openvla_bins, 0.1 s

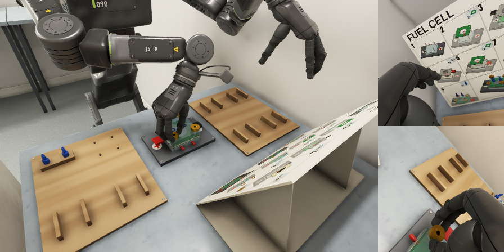R -40 22 574, -2 77 64, -65 47 -59, 17, tips 15 30 124, 24 61 126, 6 62 125, -10 43 56, -22 42 51. L 236 -145 516, -3 77 64, -80 -40 44, 96, tips 15 12 123, 21 -106 124, 4 -106 125, -13 -107 122, -28 -105 102. Base. Camera 446, 3 -77 -64

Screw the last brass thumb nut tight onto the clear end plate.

128 128 128 128 128 128 6 128 128 128 128 128 128 128 128 128 128 128 128 128 128 128 128 128 128 128 128 128 255 128 128 128 128 128 128 128 128 128 128 128 128 128 128 128 128 128 128
